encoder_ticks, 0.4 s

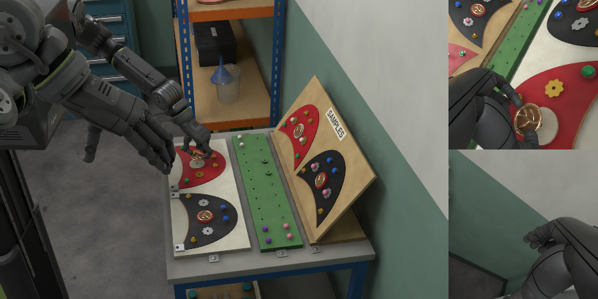R joints 37 122 -8 117 116 -70 20, 364 -388 546, 0 0 -100, 100 0 0, 81, tips 13 -10 103, 18 89 104, 3 90 105, -11 90 102, -24 88 86. L joints -17 59 -23 114 35 -33 16, 361 276 28, -1 -3 -100, -91 41 -1, 20, tips 14 -16 91, 14 -60 92, 6 -38 53, -9 -35 47, -18 -35 43. Torso joints 904. Base. Camera 517 -871 923, -6 80 -60, 100 5 -2
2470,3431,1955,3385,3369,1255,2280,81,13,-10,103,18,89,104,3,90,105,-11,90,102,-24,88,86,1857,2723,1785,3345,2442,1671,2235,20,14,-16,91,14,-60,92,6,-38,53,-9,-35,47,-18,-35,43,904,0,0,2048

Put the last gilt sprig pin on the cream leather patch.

2470,3432,1955,3385,3369,1255,2280,81,13,-10,103,18,89,104,3,90,105,-11,90,102,-24,88,86,1851,2719,1783,3341,2436,1676,2234,5,14,-20,90,15,-54,90,6,-37,54,-8,-35,47,-18,-35,43,904,0,0,2048
